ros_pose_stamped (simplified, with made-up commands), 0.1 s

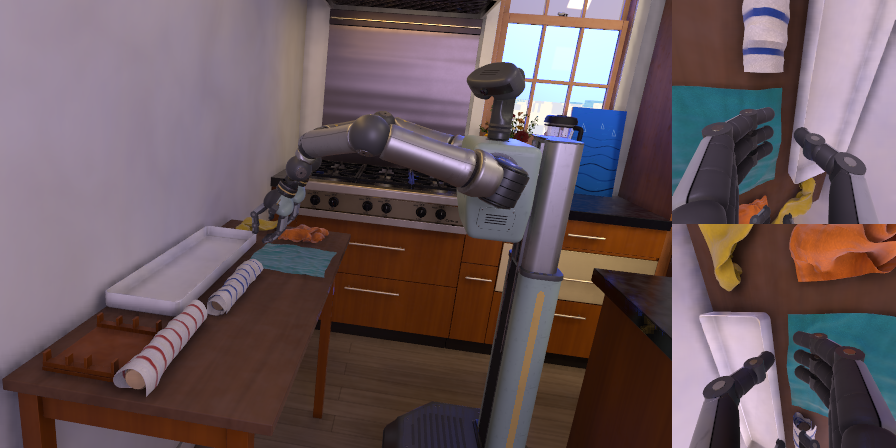R 721 -95 108, 42 0 -91, -91 -1 -42, 22, tips 0 -20 145, 23 19 147, 0 19 147, -23 19 147. L 719 89 108, 43 0 -90, 90 0 43, 23, tips 0 21 145, 23 -20 147, 0 -20 147, -23 -20 147. Base. Camera 326 1467 545, 12 -96 -27, -99 -14 8
right_pose: {position: {x: 0.7208, y: -0.0949, z: 0.1078}, orientation: {x: -0.692, y: 0.688, z: -0.154, w: 0.153}}
right_gripper: {position: 0.0216}
right_thumb: {thumb_x: 0.0000, thumb_y: -0.0202, thumb_z: 0.1452}
right_index: {index_x: 0.0230, index_y: 0.0192, index_z: 0.1472}
right_middle: {middle_x: 0.0000, middle_y: 0.0191, middle_z: 0.1470}
right_ring: {ring_x: -0.0230, ring_y: 0.0191, ring_z: 0.1469}
left_pose: {position: {x: 0.7193, y: 0.0893, z: 0.1077}, orientation: {x: 0.689, y: 0.690, z: 0.157, w: 0.158}}
left_gripper: {position: 0.0231}
left_thumb: {thumb_x: 0.0000, thumb_y: 0.0209, thumb_z: 0.1449}
left_index: {index_x: 0.0230, index_y: -0.0197, index_z: 0.1469}
left_middle: {middle_x: 0.0000, middle_y: -0.0199, middle_z: 0.1468}
left_ring: {ring_x: -0.0230, ring_y: -0.0198, ring_z: 0.1466}
base: {forward: 0.0000, left: 0.0000, turn_left: 0.000}

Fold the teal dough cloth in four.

right_pose: {position: {x: 0.6972, y: -0.0909, z: 0.0925}, orientation: {x: -0.700, y: 0.696, z: -0.114, w: 0.116}}
right_gripper: {position: 0.0403}
right_thumb: {thumb_x: 0.0000, thumb_y: -0.0302, thumb_z: 0.1452}
right_index: {index_x: 0.0230, index_y: 0.0292, index_z: 0.1472}
right_middle: {middle_x: 0.0000, middle_y: 0.0291, middle_z: 0.1470}
right_ring: {ring_x: -0.0230, ring_y: 0.0291, ring_z: 0.1469}
left_pose: {position: {x: 0.6968, y: 0.0893, z: 0.0933}, orientation: {x: 0.697, y: 0.697, z: 0.119, w: 0.118}}
left_gripper: {position: 0.0410}
left_thumb: {thumb_x: 0.0000, thumb_y: 0.0309, thumb_z: 0.1449}
left_index: {index_x: 0.0230, index_y: -0.0279, index_z: 0.1469}
left_middle: {middle_x: 0.0000, middle_y: -0.0280, middle_z: 0.1468}
left_ring: {ring_x: -0.0230, ring_y: -0.0280, ring_z: 0.1466}
